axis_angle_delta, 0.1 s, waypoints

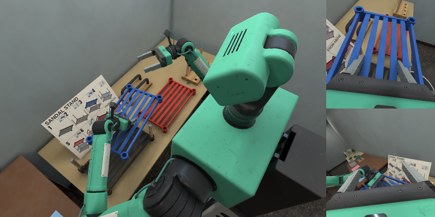R 517 -138 501, 50 86 -15, 82 -52 -24, 110. L 528 13 232, 17 -75 -64, -98 -22 0, 84. Base. Camera 45 324 1074, 36 -46 -82, -79 -61 0

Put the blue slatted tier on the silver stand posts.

right position: 0.0 0.0 0.0; rotation: 0.89 -0.44 0.15 0.1
left position: 0.0 0.0 0.1; rotation: 0.95 0.09 -0.29 0.1; gripper: 7.4
base: -2.1 2.8 3.2
